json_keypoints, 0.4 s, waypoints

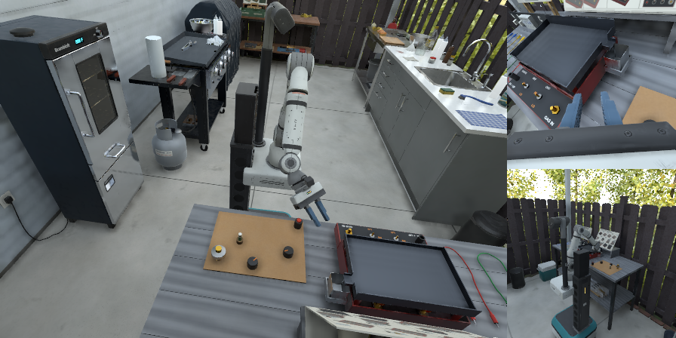R 184 -531 1024, 59 -55 -60, -78 -58 -23, 28. Base. Camera -45 -1158 1726, -3 78 -63, 99 9 7
{"arm": {"points": [113.7, -465.5, 1095.6, 202.8, -516.8, 1029.2, 165.1, -544.9, 1017.9]}, "base": [0.0, 0.0, 0.000]}

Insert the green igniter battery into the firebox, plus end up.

{"arm": {"points": [-12.9, -456.4, 1087.5, 52.7, -525.1, 1010.3, 8.9, -545.4, 1006.3]}, "base": [0.1, 0.0, 0.000]}
